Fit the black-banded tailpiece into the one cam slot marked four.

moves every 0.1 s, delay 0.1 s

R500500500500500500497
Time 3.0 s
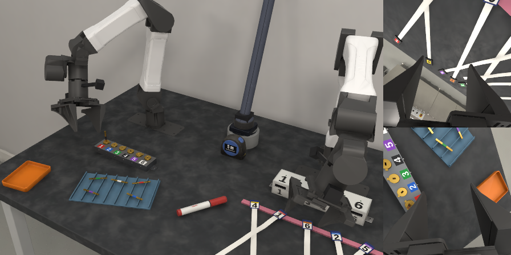C531 R423663514504580440432458440075 L559664423467592478593527474075

R501500501500497502500
R502500502501491506493
R503500504501484512500
R503500507502477518495
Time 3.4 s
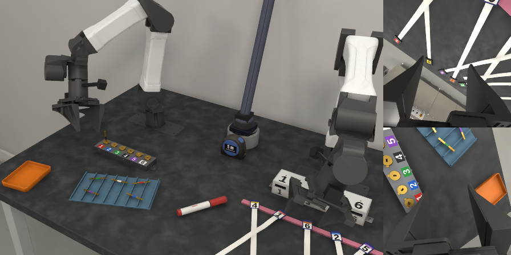C531 R423663515504581441438455435067 L559664423467592478593527474075

R505501508502472521500
R505500508502470522494
R505500509502469523500
R505499509502468524495
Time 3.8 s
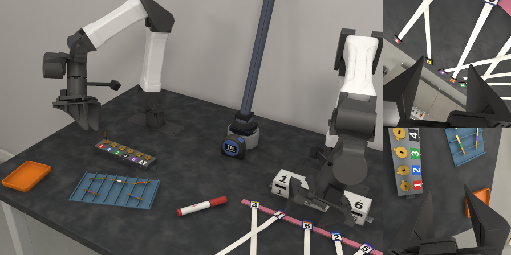C531 R425664518503583444479446419056 L559664423467592478593527474075

R505499509502468524500
R505498508503469524494
R505499508503469524500
R505499508502469524494
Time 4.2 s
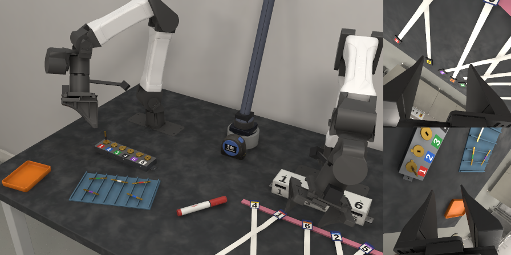C531 R427664521500585447530450419045 L559664423467592478593527474075

R505499509502468524500
R507501510503469523495
R507501510503469523500
R507501509503469522497
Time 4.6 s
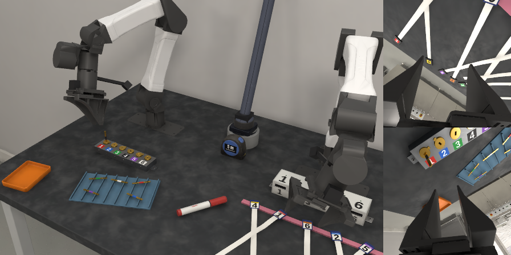C531 R429663524495585448574468440034 L559664423467592478593527474075

R505503508503471521500
R505507508502475518500
R504511507502482514500
R502514505501488509500
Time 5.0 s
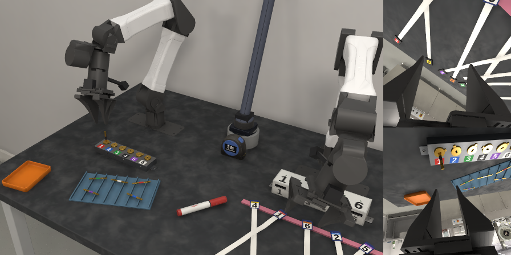C531 R431665527491585448595492471031 L559664423467592478593527474075

R500512503501494505500
hold
R500502501500499501500
hold
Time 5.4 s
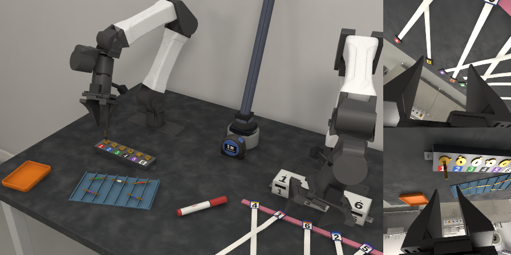C531 R431668528490585448597497478031 L559664423467592478593527474075

hold
R501504499
R501509500500499501492
R501513501501499501500
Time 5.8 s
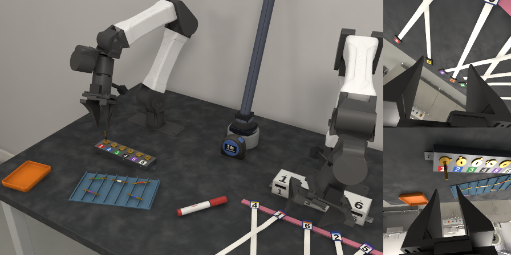C531 R431669528490585448598498478030 L559664423467592478593527474075

R501515501501499500493
R500514500
R500512500
R501509500
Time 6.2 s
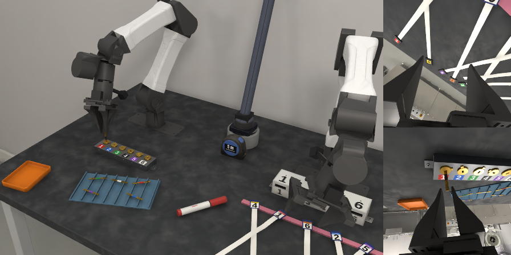C531 R432674528490585448598498479016 L559664423467592478593527474075

hold
hold
hold
R500501500500500500484
hold
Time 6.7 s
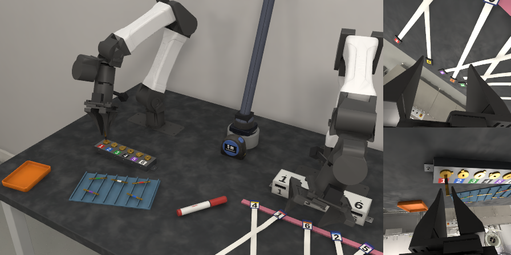C531 R432676528491585448598498479016 L559664423467592478593527474075

hold
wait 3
R499497500
R499493501
R499487500
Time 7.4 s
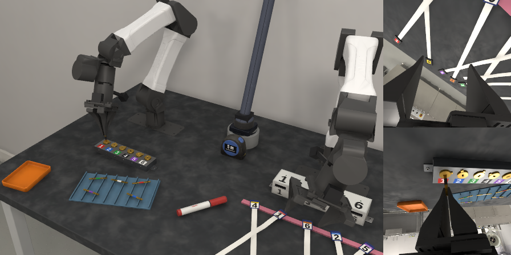C531 R432675529491585448598498479004 L559664423467592478593527474075

R500483499
R501481496500502501500
R502482492500505501500
R507489487501510500500
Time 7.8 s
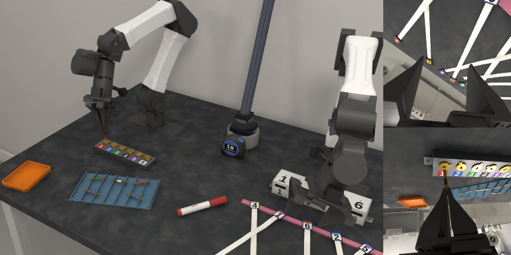C531 R432670528490585449598498478004 L559664423467592478593527474075

R512495483501515499500
R516499483501519499500
R517500484500520500500
R520501487500521499500
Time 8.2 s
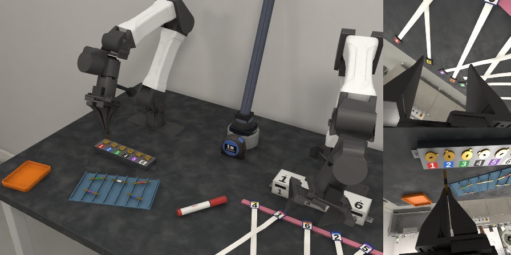C531 R436668522483586452592497461004 L559664423467592478593527474075

R522501490501521499500
R523501492501521499500
R523501494501520499500
R520500495500518500500
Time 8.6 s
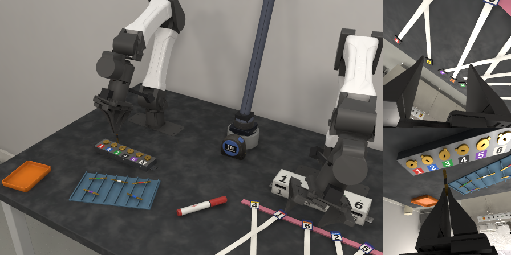C531 R444668518471587459578497437004 L559664423467592478593527474075

R517500495500515500500
R513503497500511500500
R508505498500507500500
R504504499500504500500
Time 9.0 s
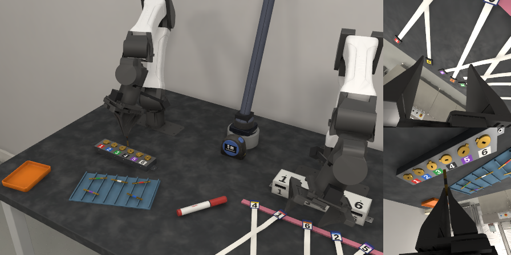C531 R451669517464587466564496423004 L559664423467592478593527474075

hold
hold
hold
R501504501
R501506502
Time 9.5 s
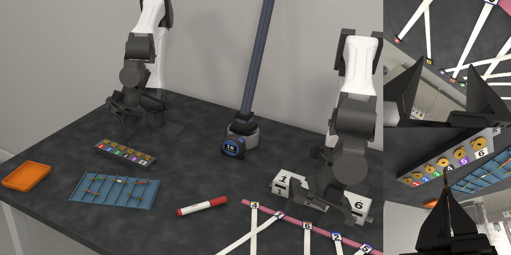C531 R452670516463587467561496421004 L559664423467592478593527474075

R501507501500500500500
R500506501
R500505500
R500505500
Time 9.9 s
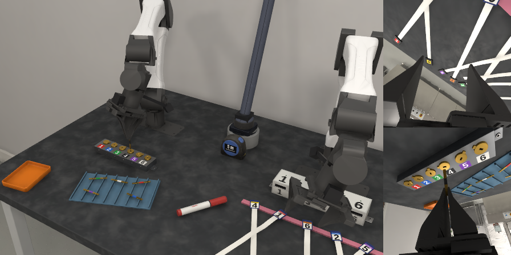C531 R452672517464587467561496421004 L559664423467592478593527474075

hold
R501502500
hold
hold
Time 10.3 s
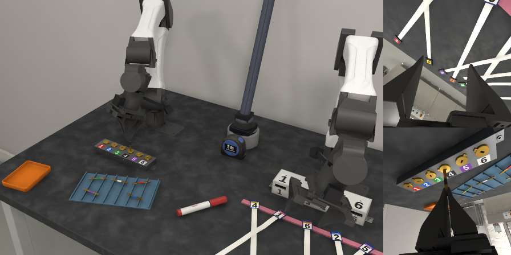C531 R453673517464587467561496421004 L559664423467592478593527474075

R499500499
R499499498
R500500498
R500501499500500500500
R499502500
R500503501501500500500
R501504502
R500505502
hold
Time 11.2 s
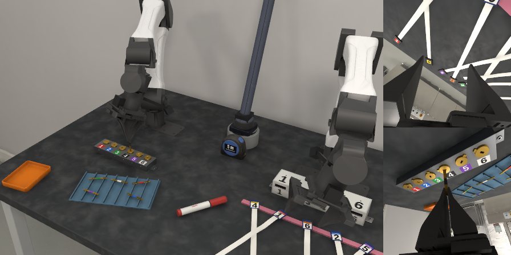C531 R453673516463587467561496421004 L559664423467592478593527474075

hold
hold
R500505502
R500507502
R500507501500500500500
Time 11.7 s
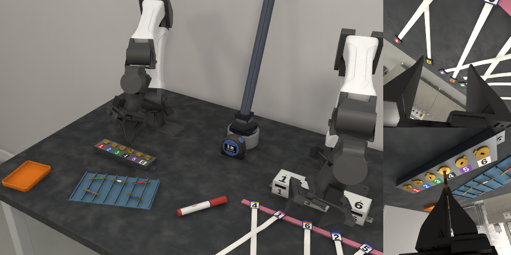C531 R452674516463587468560496420004 L559664423467592478593527474075

R500507501
R500507501
R500506500
hold
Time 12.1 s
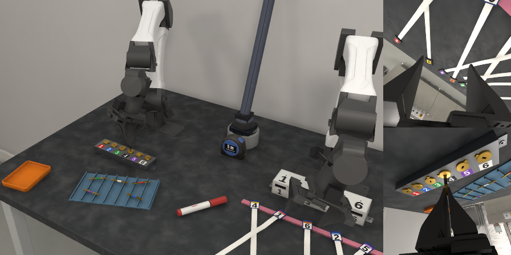C531 R452676516463587467560496420004 L559664423467592478593527474075

hold
R500504501500500500520
R500502500
hold
R500499500
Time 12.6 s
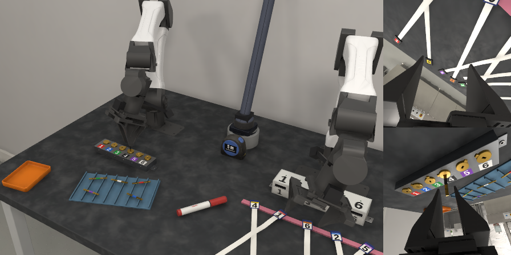C531 R452676516463587467561496421024 L559664423467592478593527474075

R501490501
R502479501
R501466500
R502459500
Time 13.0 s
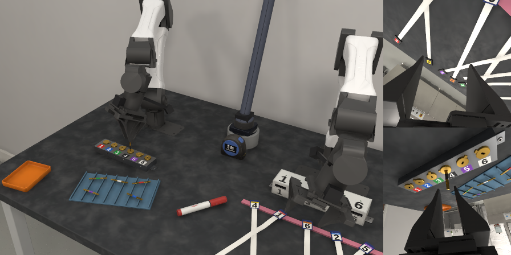C531 R453672517464587468561496421024 L559664423467592478593527474075

R502462500
R502470501
R501482501
R500492501
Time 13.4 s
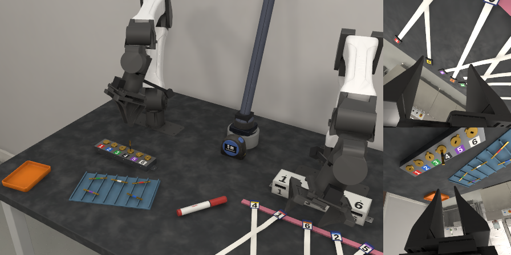C531 R454659517464587467561495421024 L559664423467592478593527474075

hold
hold
hold
hold
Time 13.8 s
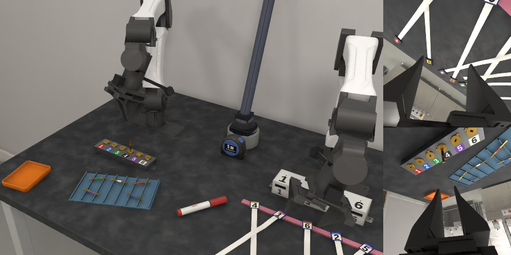C531 R454658517464587467561495421024 L559664423467592478593527474075

hold
hold
hold
hold
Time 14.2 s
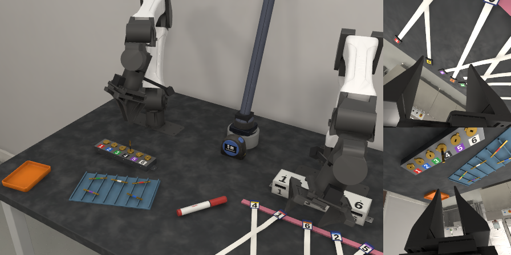C531 R454658517464587467561495421024 L559664423467592478593527474075

hold
hold
hold
hold
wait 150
done
